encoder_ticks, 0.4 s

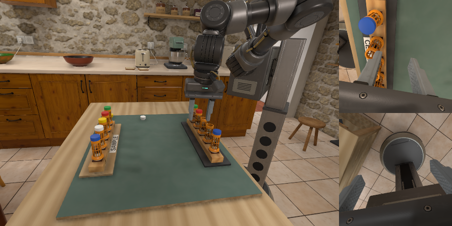R joints 149 3 -96 112 -57 52 -147, 317 14 1144, 0 0 -100, 0 -100 0, 110. L joints 48 141 -68 112 -69 32 17, 64 666 996, 5 -8 -100, 82 57 0, 45. Torso joints 647. Base. Camera -153 1160 1222, 52 -76 -38, -82 -58 5
3741,2077,952,3325,1402,2635,371,110,2591,3654,1277,3318,1265,2408,2246,45,647,0,0,2048

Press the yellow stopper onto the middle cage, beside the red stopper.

3740,2077,952,3324,1402,2635,371,110,2494,3522,1425,3306,1260,2368,2400,45,647,0,0,2048
